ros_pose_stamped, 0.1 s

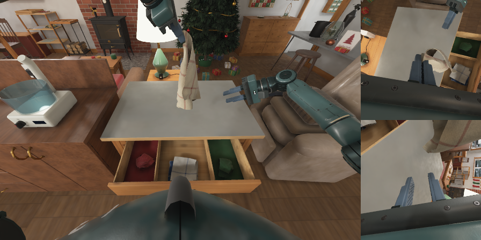R 603 -211 972, 24 82 -51, 15 49 86, 30. L 589 -4 1209, 42 -49 -76, -90 -13 -41, 2. Base. Head 0 45. Camera 111 0 1318, 71 0 -71, 0 -100 0
right_pose: {position: {x: 0.6030, y: -0.2111, z: 0.9722}, orientation: {x: 0.126, y: 0.860, z: 0.490, w: 0.070}}
right_gripper: {position: 0.0295}
left_pose: {position: {x: 0.5893, y: -0.0044, z: 1.2092}, orientation: {x: 0.671, y: -0.657, z: 0.342, w: 0.029}}
left_gripper: {position: 0.0018}
base: {forward: 0.0000, left: 0.0000, turn_left: 0.000}
head: {pan: -0.001, tilt: 0.786}

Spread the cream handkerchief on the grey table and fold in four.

right_pose: {position: {x: 0.6029, y: -0.2112, z: 0.9718}, orientation: {x: 0.126, y: 0.860, z: 0.490, w: 0.070}}
left_pose: {position: {x: 0.5895, y: -0.0045, z: 1.2096}, orientation: {x: 0.671, y: -0.657, z: 0.342, w: 0.029}}
left_gripper: {position: 0.0000}
base: {forward: -0.0001, left: 0.0000, turn_left: 0.000}
